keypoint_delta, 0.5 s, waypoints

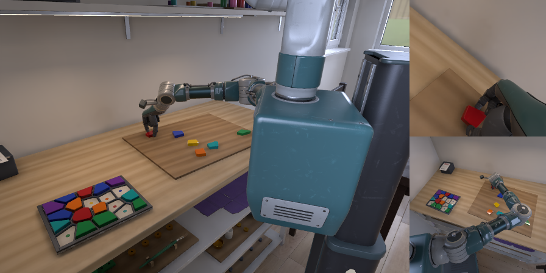R -224 478 1057, -1 100 1, -72 -1 70, 18, tips 15 23 124, 15 67 126, 7 44 73, -10 40 65, -21 39 59. Base. Camera 503, 1 42 91, 100 -2 0

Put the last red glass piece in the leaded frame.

R500460475491499514506500485t501511498i502489498m500500495r500500494l501500496 B500500500
